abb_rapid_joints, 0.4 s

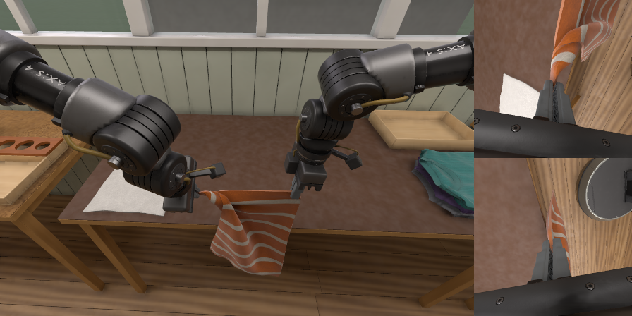R joints 119 25 -117 115 -61 17 94, 480 -160 217, 1 9 -100, -100 7 0, 3. L joints 118 12 -115 130 -64 -20 -71, 491 88 215, 49 -12 -86, -87 6 -50, 4. Torso joints 734. Base. Head -2 41. Camera 136 -3 637, 75 -3 -66, -4 -100 0
T_ROB_R: MoveAbsJ [118.8,25.1,-116.7,115.5,-61.2,17.0,93.6], vmax, fine, tool0;
T_ROB_R: g_MoveTo 2.7;
T_ROB_L: MoveAbsJ [118.3,12.4,-115.2,129.9,-64.0,-19.7,-70.8], vmax, fine, tool0;
T_ROB_L: g_MoveTo 3.5;
Set_torso [733.8];
Set_base [0.0,0.0,0.0];
Set_head [-2.3,41.2];

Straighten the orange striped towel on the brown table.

T_ROB_R: MoveAbsJ [117.9,24.9,-117.1,114.5,-61.1,16.9,92.8], vmax, fine, tool0;
T_ROB_R: g_MoveTo 1.3;
T_ROB_L: MoveAbsJ [117.3,12.3,-115.6,129.5,-64.0,-20.8,-71.1], vmax, fine, tool0;
T_ROB_L: g_MoveTo 3.1;
Set_base [-0.2,0.0,0.0];
Set_head [-2.2,41.3];
